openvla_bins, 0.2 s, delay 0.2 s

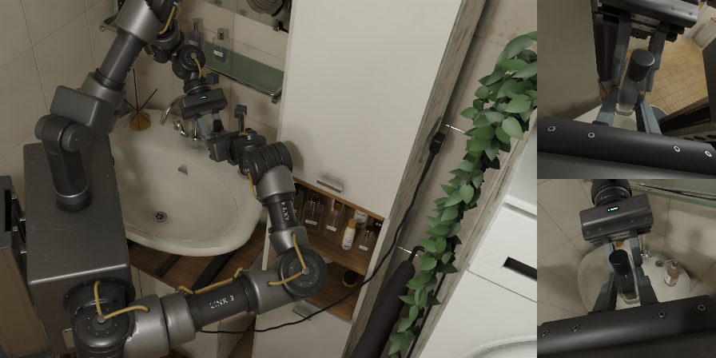R -123 -103 1538, -43 -25 87, 89 -29 36, 28. L -133 -97 1568, 33 94 -7, -89 29 -36, 27. Camera 1518, 7 -68 -73

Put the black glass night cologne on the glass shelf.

128 128 128 128 128 128 129 128 128 128 128 128 128 0
